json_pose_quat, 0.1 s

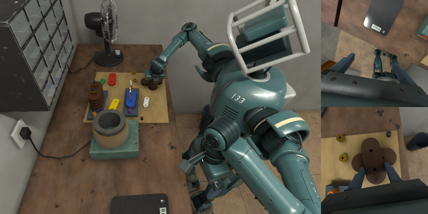R 266 -466 949, -4 -47 -88, -100 10 0, 57. L 329 248 1178, 0 -1 -100, 0 -100 1, 110. Base. Camera 562 462 1747, -25 -64 -72, -95 30 6
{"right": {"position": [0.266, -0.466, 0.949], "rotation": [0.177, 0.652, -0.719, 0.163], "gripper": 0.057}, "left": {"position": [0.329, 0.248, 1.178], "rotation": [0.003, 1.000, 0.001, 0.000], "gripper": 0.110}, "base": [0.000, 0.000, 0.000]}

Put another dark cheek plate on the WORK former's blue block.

{"right": {"position": [0.269, -0.463, 0.958], "gripper": 0.047}}
